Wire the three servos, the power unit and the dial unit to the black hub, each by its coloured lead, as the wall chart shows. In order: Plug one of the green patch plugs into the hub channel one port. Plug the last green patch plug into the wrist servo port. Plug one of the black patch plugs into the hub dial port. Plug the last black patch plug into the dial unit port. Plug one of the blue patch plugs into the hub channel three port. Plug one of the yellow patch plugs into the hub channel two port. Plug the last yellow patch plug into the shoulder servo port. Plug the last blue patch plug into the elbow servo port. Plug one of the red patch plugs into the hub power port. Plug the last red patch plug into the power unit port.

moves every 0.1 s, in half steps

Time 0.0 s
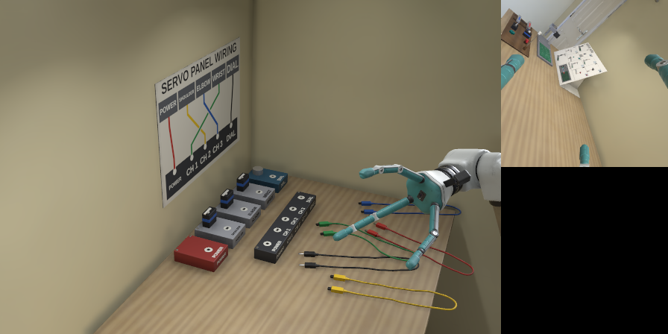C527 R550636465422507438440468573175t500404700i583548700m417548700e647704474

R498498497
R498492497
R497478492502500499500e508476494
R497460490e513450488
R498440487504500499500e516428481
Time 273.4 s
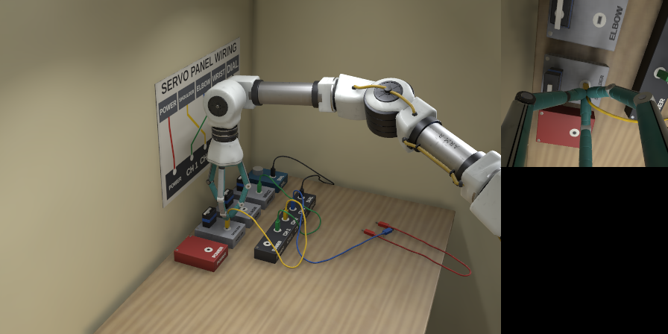C527 R485686555501600499574498432001t500496699i507505699m494505699e571607531

R503524500t500499500i492492497m506491496
Rt500501500i494495498m508489495
Rt500505500m510490495
Rt500508498m510492495
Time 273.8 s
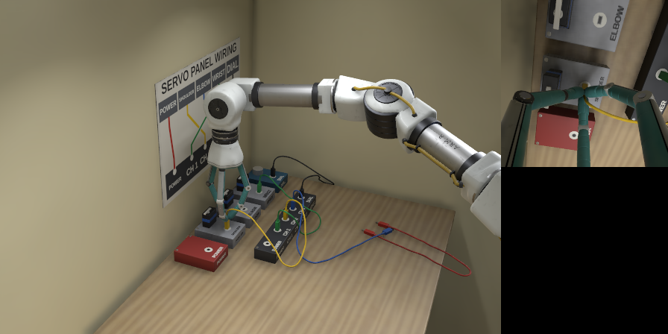C527 R485687555501600499574498432002t500493700i507503698m493502699e571608531

Rt500510497m511493495
hold
R503510498
R502506496
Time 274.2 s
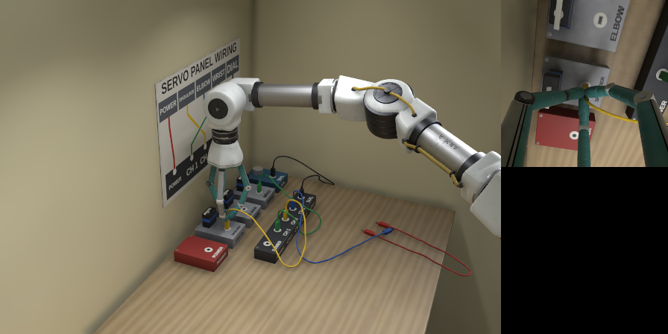C527 R485687555501600499574498432001t500494700i507503698m494503699e571608531

R504502495
R504496495
R504494495
hold
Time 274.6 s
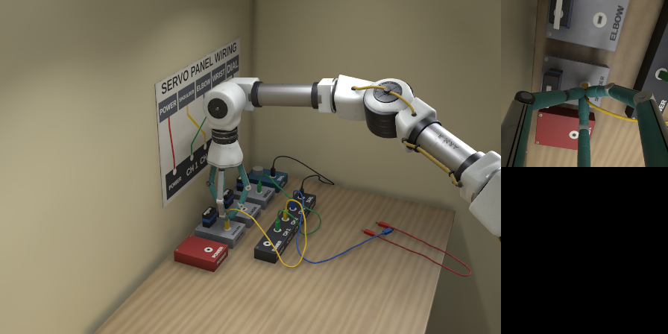C527 R485687555501600499574498432001t500494700i507504698m494502698e571607531

Rt500503498m504499499
Rt500505498i495497499m507499499
Rt500507497m510498498
Rt500509496m512497496
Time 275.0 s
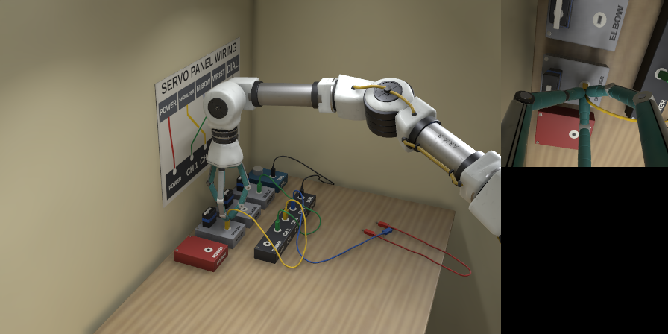C527 R485687555501600499574498432001t500494699i508504699m495503699e571607531

Rt500496499i506503500m497504499
Rt500496499i505503499m496504499
Rt500496499i505503499m495503499
Rt500492501i503502500m492503501
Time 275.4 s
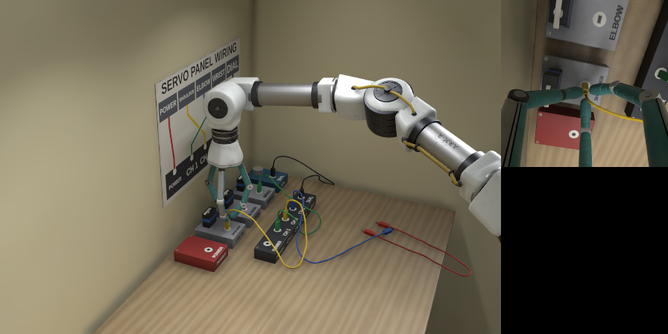C527 R485687554501600499574498432012t500490697i513507698m491507698e571607532

Rt500493502i501501501m495501501
Rt500496502
hold
Ri499500500
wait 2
R505462496
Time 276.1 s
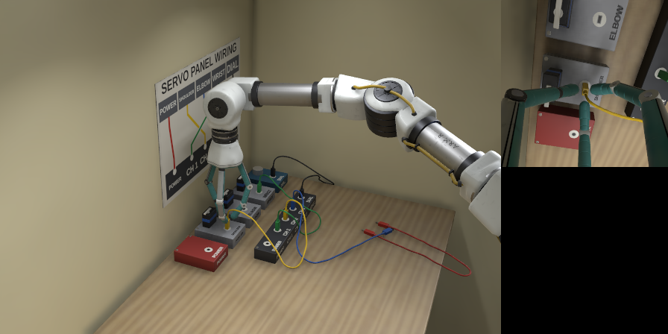C527 R485687555501600499574498432019t500485700i514508699m486508699e571607532

R506426495e498488494
R515394497501502502500
R529390499
R558402508500504500500
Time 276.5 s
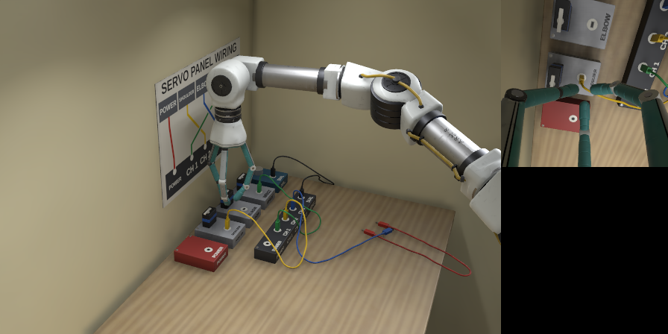C527 R487672555501600499573499432019t500485700i513508699m486508699e574602531

R587416514500504500500
R620438522503506500500
R639454525503508500500
R649466527503508500500e640518549
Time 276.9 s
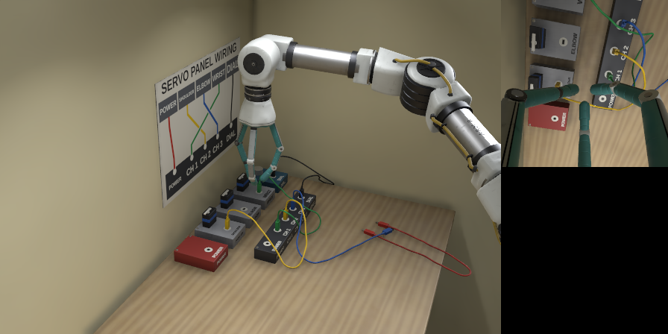C527 R506662558500600501571501429019t500485700i513508699m486508699e591597537

R653474527501508502500e640538546
R655486523501508502500e639560542
R657500514
R655518506502506499500
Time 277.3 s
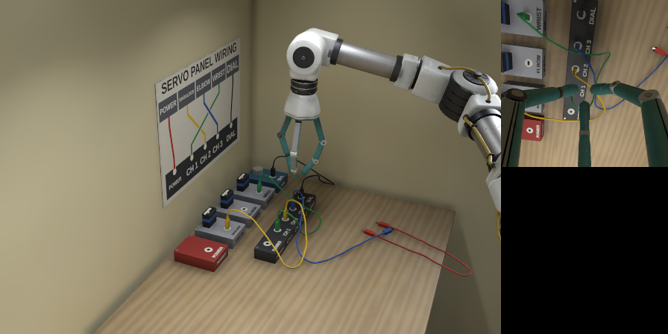C527 R530660562498600502568503427019t500485700i513508699m486508699e615605544

R646530497502506499500
R616530492
R580524491
R554516493500502497500
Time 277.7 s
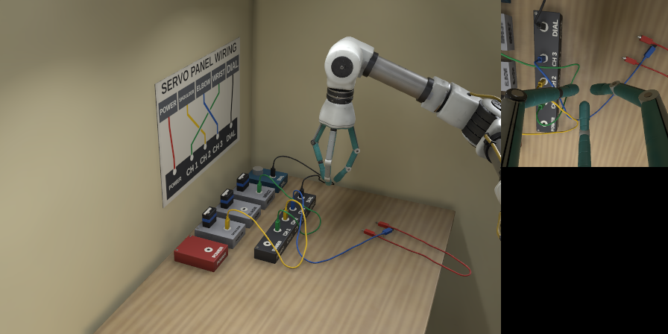C527 R548665562497600502566504425019t500485700i513508699m486508699e632623547

R542512494
R541512495
R539510496500502500500
R538512494e523540498
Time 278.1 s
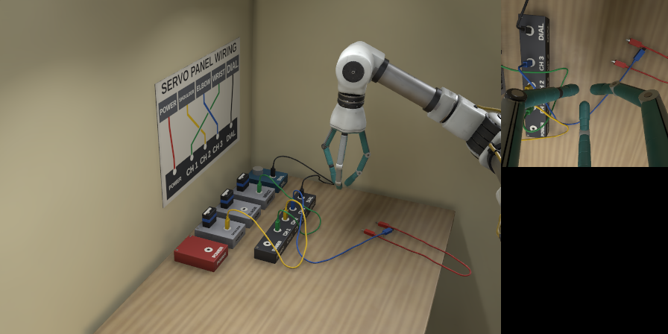C527 R555667562498600502565503424019t500485700i513508699m486508699e636631546

R542512494e531532495
R551516495500502500500e543524491
R561516495e553522488
R565518494500504500500e558520485
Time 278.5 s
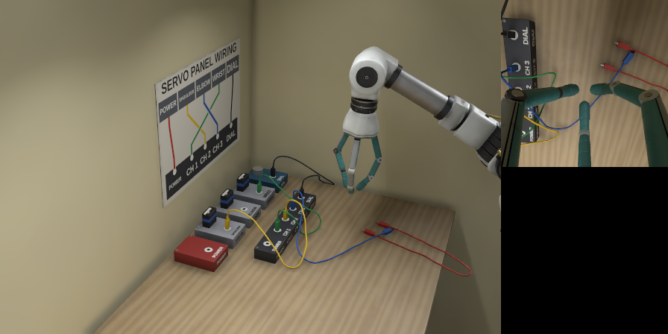C527 R561670561497600502565504424019t500485700i513508699m486508699e642636545

R568518495e563522481
R584526493502504499500e579534472
R610538491503504500500e598544458
R615560491e605556448
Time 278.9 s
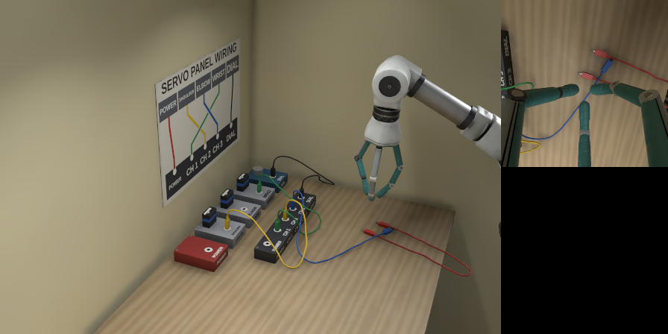C527 R577676560497600503563504422019t500485700i513508699m486508699e654641541

R600578491501504502500e602552443
R567592493e578542451
R536596496e554530463
R515576497e528524477
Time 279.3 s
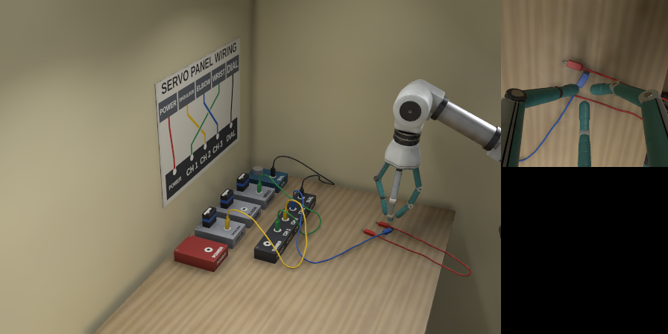C527 R587690560497600504562505421019t500485700i513508699m486508699e669649532

Re512514489
R500516497
hold
hold
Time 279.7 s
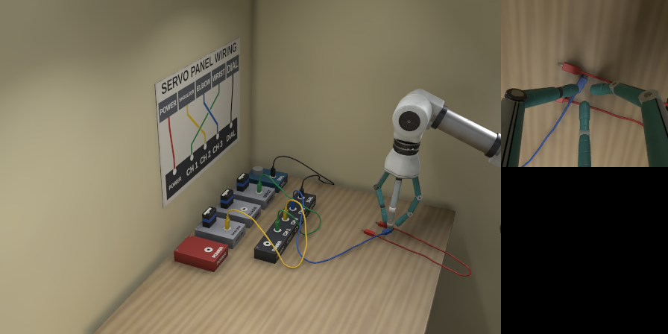C527 R588694560497600504562505422019t500485700i513508699m486508699e670651531

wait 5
Rt500493500i494496501m506497501
hold
Rt500493500i493496500m507496500
Rt500495500
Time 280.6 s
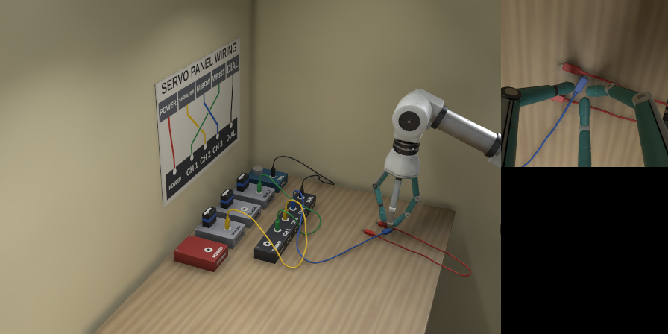C527 R587694560497600504562505421014t500477700i507504700m492505700e670651531

Rt500496500
hold
hold
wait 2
R500516497500498500500
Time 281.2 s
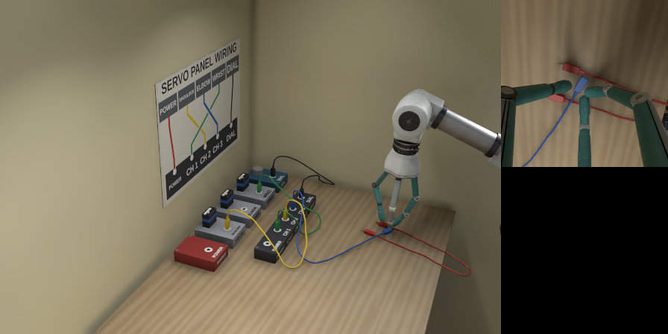C527 R587694560497600504562505421014t500473700i506503700m494504700e670651531

R501534494500496500500
R501542494
R501534494
R500520497500498500500
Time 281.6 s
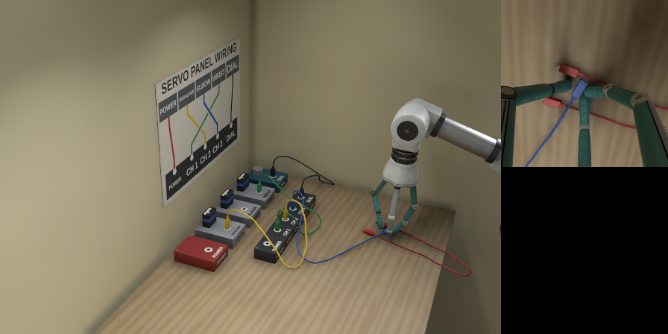C527 R587700559497600503563504423014t500473700i506503700m494504700e671652530

hold
hold
hold
Rt500503501m501499500
Rm502499500
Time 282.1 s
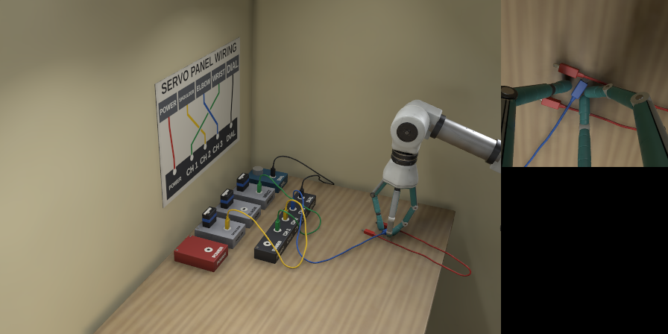C527 R587701559497600503564504423014t500474700i506503700m494503700e671652530

Rt500504501
Rt500505500m503499500
Rt500506500
Rt500506499
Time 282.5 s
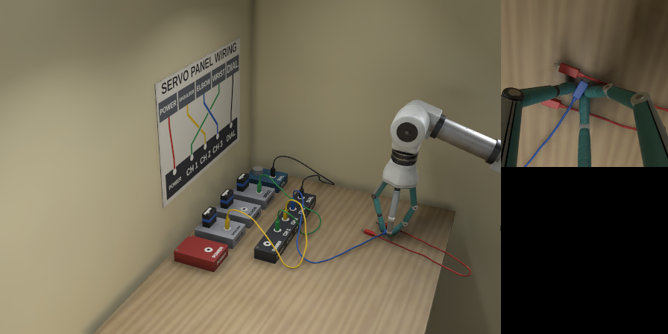C527 R587701559497600503564504423010t500479701i506503700m495503700e671652530

hold
Rt500507498
Rt500508498
hold
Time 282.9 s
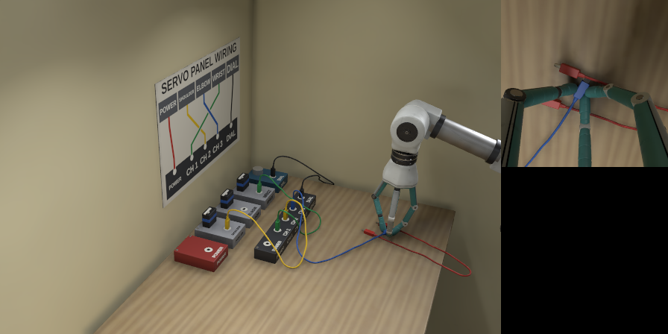C527 R587701559497600503564504423008t500482700i506504700m495504700e671652530

Rt500508498
hold
Rt500508498m501498500
hold
R502498496
R497490492
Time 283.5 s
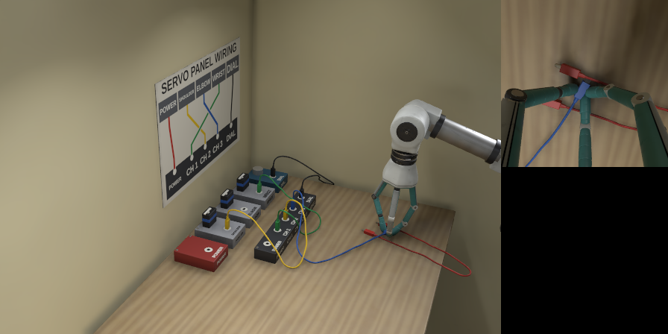C527 R587701559497600503563504423008t500484700i506505700m495504700e671652530

R492478496500498500500
R487466502500494500500
R475464523500484500500t500506499
R460474547500472500500
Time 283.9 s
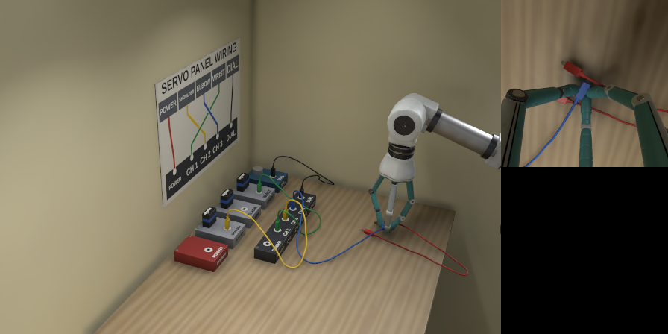C527 R584696561497600503567504426008t500485701i506506700m495506701e669650532

R444486568502462499500
R433492578503456500500t500508498i499498500
R437500576503458500500
R446510565501464502500m501497500
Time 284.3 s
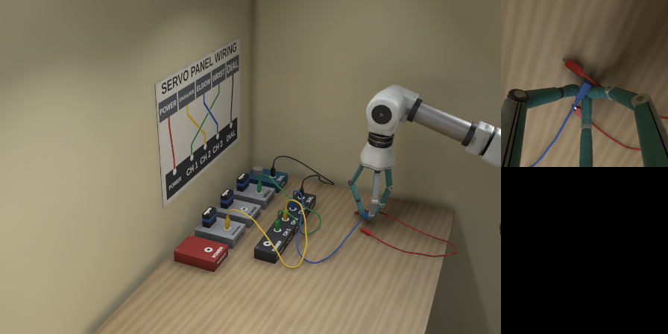C527 R574696573497600502582504443009t500486701i506507701m495507701e659644538

R461520548501474502500
R479526525501484502500
R493524510
hold
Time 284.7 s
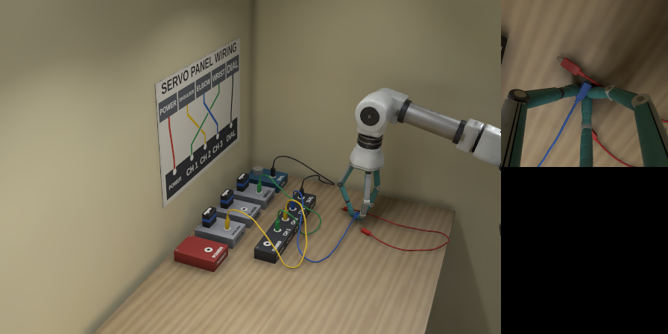C527 R570700578496600502587504451009t500486701i506507701m495507701e654642541

hold
Rt500504498
Rt500507498i499498500m500497500
Rt500508498
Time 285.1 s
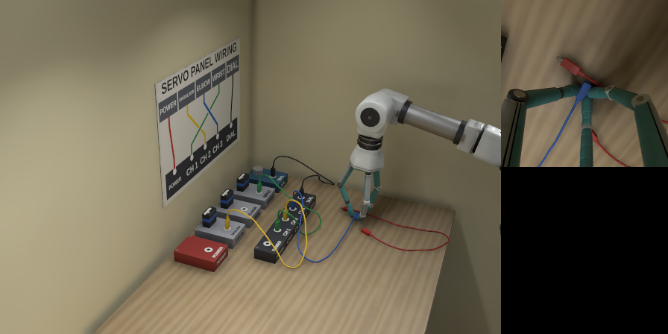C527 R570700578496600502587505451009t500486700i506507701m495507701e654642540

Rt500508498
R502498499489500505500t500508497
R503496500480500510500
R503494500472500513500
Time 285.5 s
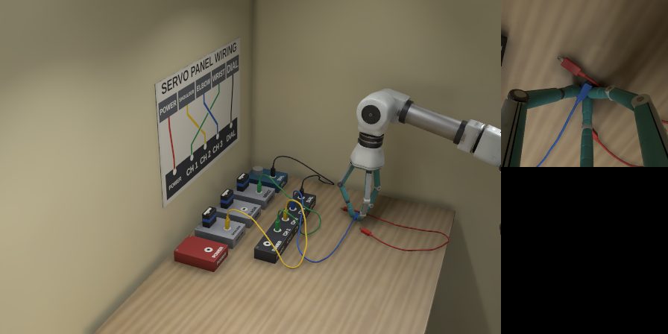C527 R570700578493600496587504451009t500487700i506508701m495508702e654642541

R502492496472500513500
R496492488480500510500t500503500
R493494480t500504500
R490494475498500501500
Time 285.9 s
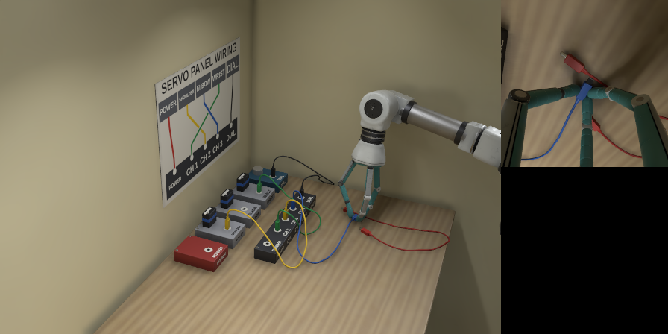C527 R569700576488598485587503451010t500487701i506508702m494508702e654643541

R485496476506500498500t500507498m501497499
R477496479515502494500
R471498481525500490500
R470500482526500488500
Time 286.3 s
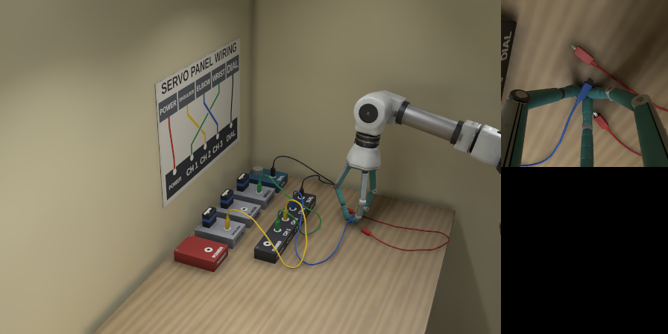C527 R566700573492599494587504451009t500487700i506508702m495508702e653642541

R475502486523500491500
R483500490515500494500
hold
Rt500503498
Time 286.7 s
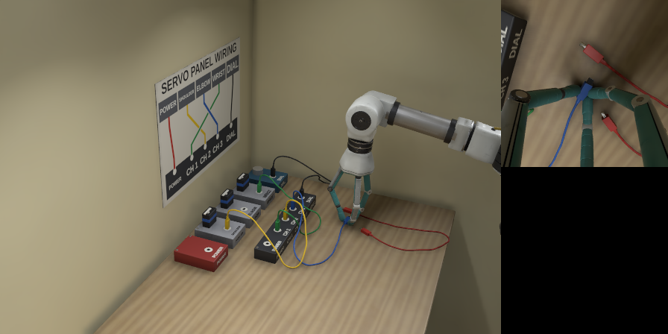C527 R563700573496600502587505451009t500487700i506509702m495509702e650640542

Rt500504498
Rt500505498m500497500
Rt500507498i499498500
hold
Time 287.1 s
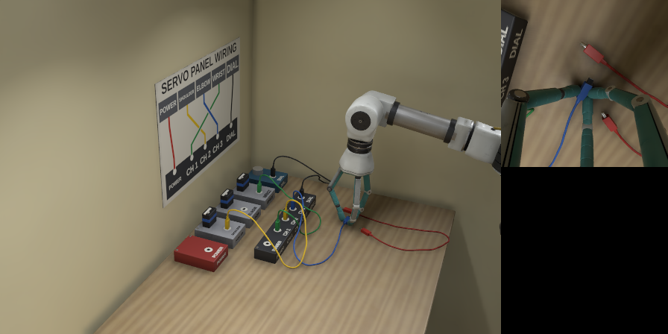C527 R563700573496600502587505451010t500487700i506509702m495509702e650640542

Rt500497499i504502500m496502500
Rt500497499i503501499m497501499
Ri503501499m497501499
Rt500496500i504502500m496502500
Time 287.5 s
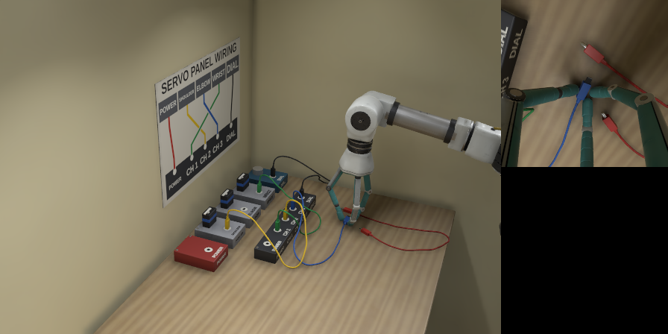C527 R563700573496600502587505451015t500484699i509510701m492510701e650640542

Rt500495501i502501501m498501501
Rt500494500i501500500m498500500
Rt500494500i501499500m499499500
Rt500495500i501498500m499498500
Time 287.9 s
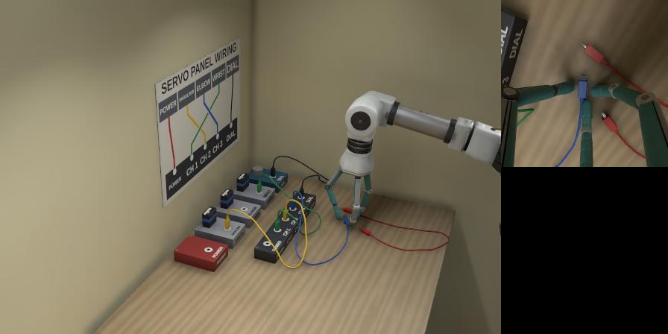C527 R563700573496600502587505451022t500477699i511510701m489510701e650640542

Rt500494501i501499500m500499500
Rt500494501
Rt500494500
Rt500495500i500501500
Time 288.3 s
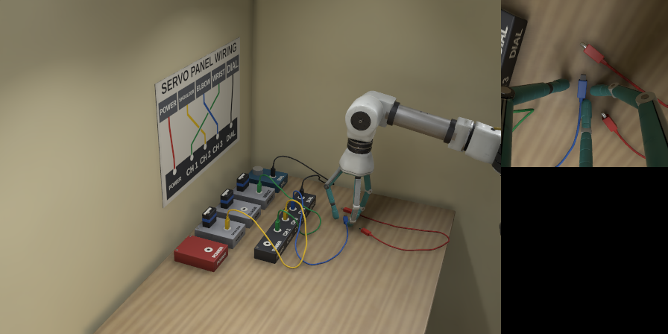C527 R563700573496600502587505451027t500469700i511509701m489510701e650640542

Rt500495500
Rm501501500
hold
R500486497500508500500
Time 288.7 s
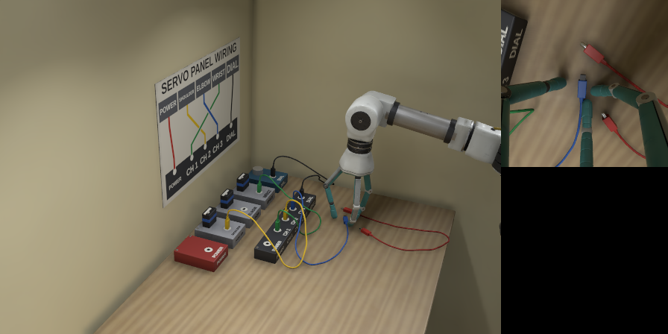C527 R563700573496600502587505451030t500465700i511510701m490510701e650640542

R500464497500520500500
R499454496499544498500i500499500m499499500
R495462494499574498500i501498499m498498499
R494480492496600498500m497498499e486482508
